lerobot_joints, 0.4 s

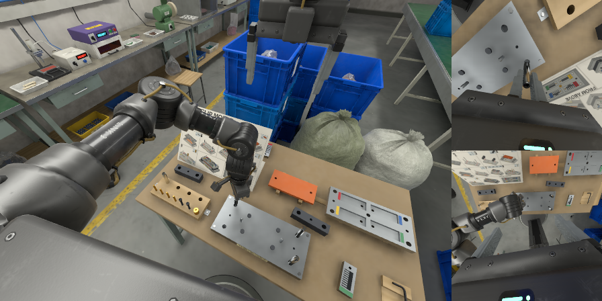R joints 157 -9 -134 88 -28 67 -160, 457 11 588, 0 0 -100, 0 -100 0, 110. L joints 83 9 -112 99 -69 -10 122, 450 76 119, 0 0 -100, 84 54 0, 15. Torso joints 863. Base. Camera 125 21 756, 63 19 -75, 29 -96 0
{"right_j1.pos": 156.8, "right_j2.pos": -8.9, "right_j3.pos": -134.4, "right_j4.pos": 88.3, "right_j5.pos": -27.7, "right_j6.pos": 66.8, "right_j7.pos": -160.4, "right_grip.pos": 100, "left_j1.pos": 83.4, "left_j2.pos": 9.2, "left_j3.pos": -111.6, "left_j4.pos": 98.9, "left_j5.pos": -68.6, "left_j6.pos": -9.7, "left_j7.pos": 121.6, "left_grip.pos": 14, "t1.pos": 862.8, "forward.pos": 0.0, "left.pos": 0.0, "turn_left.pos": 0.0}

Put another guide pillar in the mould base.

{"right_j1.pos": 156.7, "right_j2.pos": -8.9, "right_j3.pos": -134.4, "right_j4.pos": 88.2, "right_j5.pos": -27.7, "right_j6.pos": 66.8, "right_j7.pos": -160.4, "right_grip.pos": 100, "left_j1.pos": 83.0, "left_j2.pos": 9.3, "left_j3.pos": -111.7, "left_j4.pos": 98.9, "left_j5.pos": -68.4, "left_j6.pos": -10.2, "left_j7.pos": 121.4, "left_grip.pos": 0, "t1.pos": 862.9, "forward.pos": 0.0, "left.pos": 0.0, "turn_left.pos": 0.0}
